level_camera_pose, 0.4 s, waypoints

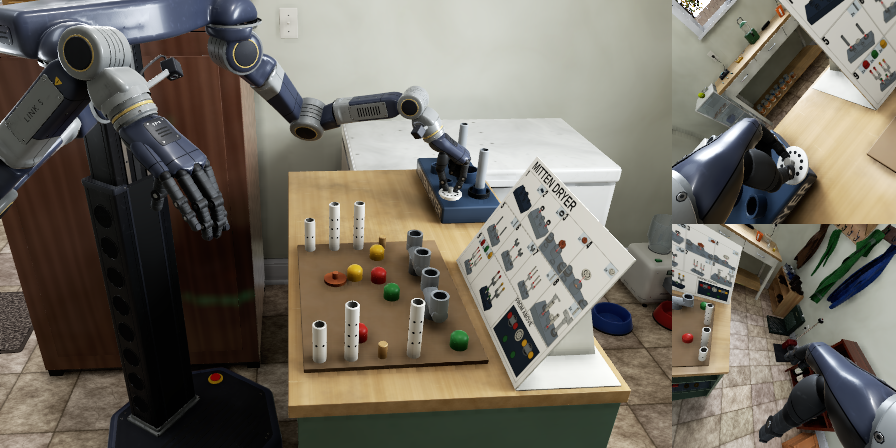R -201 386 733, 0 100 0, 86 0 -52, 96, tips 15 -12 123, 21 106 124, 4 106 125, -13 107 122, -28 104 102. L 299 650 1389, 0 100 0, -97 0 24, 1, tips 15 -35 124, 16 -58 125, 7 -45 63, -10 -43 56, -22 -42 50. Base. Camera 756, 0 48 88, 100 -1 0
R450597433500600500586500448096t500500500i500500500m500500500r500500500l500500500 L575662597500600500403500524001t500500500i500500500m500500500r500500500l500500500 B500500500

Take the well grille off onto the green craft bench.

L577673580500600500404500527000t502483494i503517493
